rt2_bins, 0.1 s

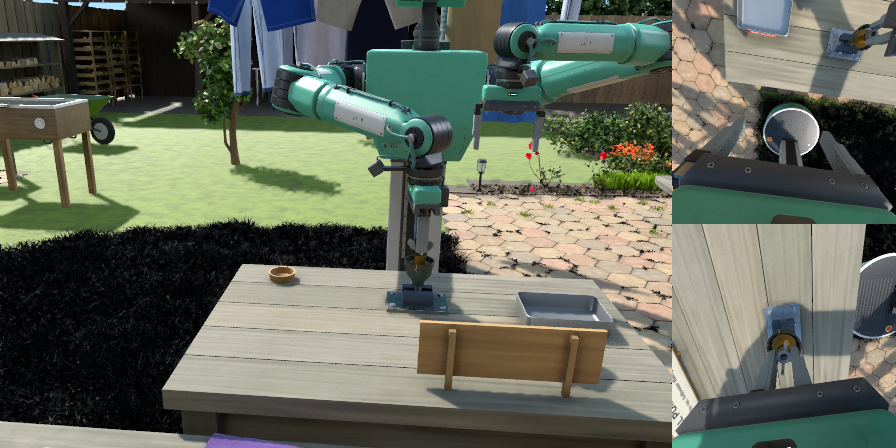R 705 -4 131, 0 0 -100, -99 -12 0, 20. L 513 168 293, 0 0 -100, 0 -100 0, 110. Camera 1743 -40 508, -94 -12 -31, -13 99 1

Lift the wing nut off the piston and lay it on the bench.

0 128 128 128 127 128 167 254 128 128 128 128 128 128 0
